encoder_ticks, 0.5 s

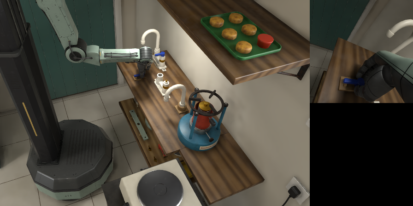R joints -1 6 84 37 -86 -84, 496 129 793, 0 0 -100, 12 99 0, 19, tips 20 38 148, 31 76 150, 8 76 150, -13 48 79. Torso joints 744. Base. Camera 396 -1163 1899, 10 68 -72, 99 -9 5
2040,2117,3008,2464,1069,1096,19,20,38,148,31,76,150,8,76,150,-13,48,79,744,0,0,2048

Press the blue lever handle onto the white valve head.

2057,2132,3051,2465,1012,1118,3,21,53,144,30,68,148,8,69,147,-13,49,72,744,0,0,2048
